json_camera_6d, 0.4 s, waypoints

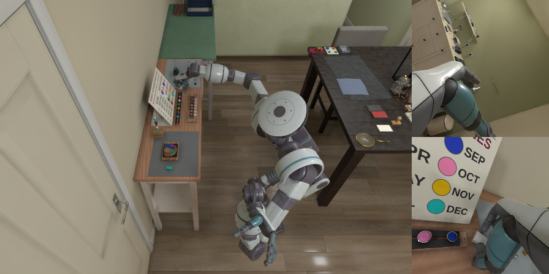R -203 -407 2234, -3 60 80, -86 -43 29, 16, tips 24 33 133, 25 84 136, 9 54 93. L 171 403 992, -59 49 -64, -78 -53 32, 119, tips 21 13 152, 30 -130 154, 6 -130 154. Base. Camera 1434, -1 -65 -76
{"right": {"position": [-0.203, -0.407, 2.234], "rotation": [-0.515, 0.676, -0.526, -0.857, -0.426, 0.291], "gripper": 0.016, "thumb": [0.024, 0.033, 0.133], "index": [0.025, 0.084, 0.136], "middle": [0.009, 0.054, 0.093]}, "left": {"position": [0.171, 0.403, 0.992], "rotation": [0.185, -0.694, -0.695, -0.785, -0.531, 0.321], "gripper": 0.119, "thumb": [0.021, 0.013, 0.152], "index": [0.030, -0.130, 0.154], "middle": [0.006, -0.130, 0.154]}, "base": [0.000, 0.000, 0.000]}

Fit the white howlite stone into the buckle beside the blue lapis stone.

{"right": {"position": [-0.205, -0.404, 2.239], "rotation": [-0.515, 0.678, -0.525, -0.857, -0.427, 0.289], "gripper": 0.008, "thumb": [0.024, 0.038, 0.133], "index": [0.026, 0.077, 0.135], "middle": [0.009, 0.054, 0.093]}, "left": {"position": [0.171, 0.403, 0.992], "rotation": [0.185, -0.694, -0.695, -0.785, -0.531, 0.321], "gripper": 0.119, "thumb": [0.021, 0.013, 0.152], "index": [0.030, -0.130, 0.154], "middle": [0.006, -0.130, 0.154]}, "base": [0.000, 0.000, 0.000]}
